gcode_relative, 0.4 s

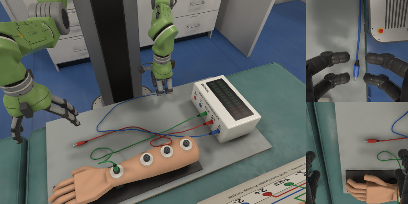R 441 -298 160, 0 0 -100, 0 100 0, 126, tips 18 -74 147, 18 74 147, -18 74 147, -18 -74 147. L 317 96 38, 0 0 -100, -99 11 0, 20, tips 18 18 130, 18 -18 130, -18 -18 130, -18 18 130. Base. Camera 827 -140 612, -60 24 -76, 37 93 0

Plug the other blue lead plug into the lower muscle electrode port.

T2 G91 G1 X1.4 Y-0.4 Z-30.0 A-0.1 B-0.2 C2.7 S20.3
